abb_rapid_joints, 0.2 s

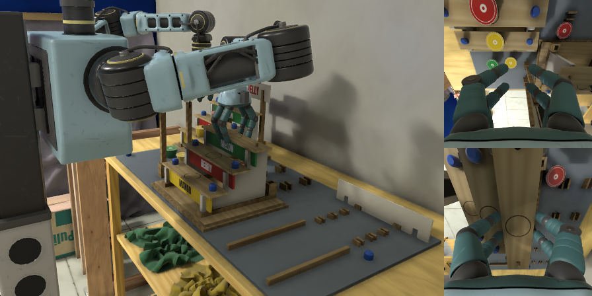R joints 103 23 -97 101 -79 86 -102, 429 -27 179, 1 0 -100, 100 -1 1, 51, tips 19 -33 131, 19 34 131, -19 34 131, -19 -33 131. L joints 115 50 -103 104 -74 92 -39, 464 209 240, 0 0 -100, -1 -100 0, 30, tips 18 23 131, 19 -23 131, -19 -23 131, -19 23 131. Torso joints 674. Base. Camera -164 -862 477, 53 79 -31, 84 -55 3
T_ROB_R: MoveAbsJ [103.2,22.7,-97.5,101.0,-79.4,85.5,-102.4], vmax, fine, tool0;
T_ROB_R: g_MoveTo 51.0;
T_ROB_R: Set_thumb [18.7,-33.3,131.0];
T_ROB_R: Set_index [18.6,34.0,131.3];
T_ROB_R: Set_middle [-18.6,33.9,131.3];
T_ROB_R: Set_ring [-18.6,-33.4,131.3];
T_ROB_L: MoveAbsJ [115.1,50.4,-103.2,103.5,-73.5,92.5,-39.1], vmax, fine, tool0;
T_ROB_L: g_MoveTo 30.1;
T_ROB_L: Set_thumb [18.5,23.5,130.8];
T_ROB_L: Set_index [18.6,-22.8,131.1];
T_ROB_L: Set_middle [-18.6,-23.2,131.4];
T_ROB_L: Set_ring [-18.6,23.1,131.2];
Set_torso [674.2];
Set_base [0.0,0.0,0.0];

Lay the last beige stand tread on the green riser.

T_ROB_R: MoveAbsJ [103.6,22.7,-97.1,101.0,-79.0,85.9,-102.4], vmax, fine, tool0;
T_ROB_R: g_MoveTo 62.4;
T_ROB_R: Set_thumb [18.7,-41.3,131.0];
T_ROB_R: Set_index [18.6,42.0,131.3];
T_ROB_R: Set_middle [-18.6,41.9,131.3];
T_ROB_R: Set_ring [-18.6,-41.5,131.3];
T_ROB_L: g_MoveTo 30.2;
T_ROB_L: Set_index [18.6,-23.5,131.2];
T_ROB_L: Set_middle [-18.6,-23.5,131.4];
T_ROB_L: Set_ring [-18.6,23.0,131.0];
Set_base [0.1,0.0,0.0];
